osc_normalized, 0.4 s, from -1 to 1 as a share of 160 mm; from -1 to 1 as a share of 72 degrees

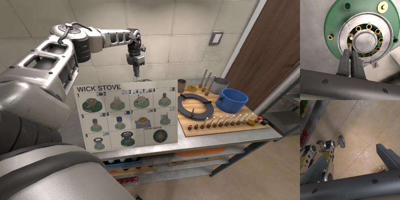R 250 -380 213, 0 0 -100, 0 -100 0, 110. L 554 433 184, 0 0 -100, -22 -98 0, 6. Base. Head 33 41. Camera 110 46 479, 63 41 -66, 54 -84 0

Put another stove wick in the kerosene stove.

[0.000, 0.000, 0.000, 0.000, 0.000, 0.000, -1.00, -0.001, 0.000, -0.229, 0.000, 0.000, 0.000, 0.89, 0.000, 0.000, 0.000, 0.000, 0.000]
